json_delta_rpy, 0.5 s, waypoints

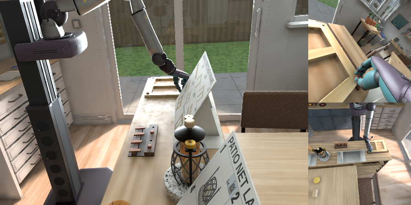R 636 77 37, 6 1 -100, 94 35 6, 5, tips 15 37 124, 24 56 126, 6 58 125, -10 43 56, -22 41 51. Base. Camera 518 -1178 552, -3 91 -42, 100 0 -7

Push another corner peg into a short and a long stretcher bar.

{"arm": {"position": {"x": 0.0, "y": -0.2, "z": -6.4}, "grip": 0.00, "thumb": {"thumb_x": -0.2, "thumb_y": 11.2, "thumb_z": -3.6}, "index": {"index_x": -1.4, "index_y": -5.3, "index_z": -1.8}, "middle": {"middle_x": -0.3, "middle_y": -8.9, "middle_z": -4.0}, "ring": {"ring_x": -0.1, "ring_y": 0.3, "ring_z": -0.2}, "little": {"little_x": 0.5, "little_y": -0.3, "little_z": 0.4}}, "base": {"forward": 0.0, "left": -0.2, "turn_left": 0.0}}
